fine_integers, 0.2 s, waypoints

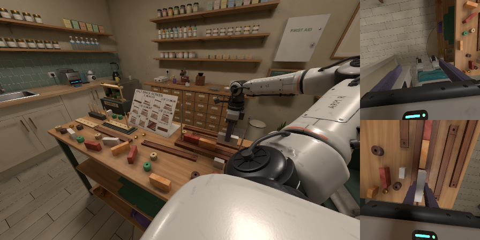R 119 -649 139, 0 0 -100, 0 -100 0, 25. L 363 84 492, 0 0 -100, 0 -100 0, 128. Base. Head -63 29. Camera 112 -81 522, 40 -78 -48, -89 -45 0
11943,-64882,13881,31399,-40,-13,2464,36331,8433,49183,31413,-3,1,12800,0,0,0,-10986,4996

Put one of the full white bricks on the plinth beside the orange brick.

11809,-64838,13081,31396,-39,-10,0,36297,8461,49192,31411,-3,5,12800,7,0,1,-10983,4997
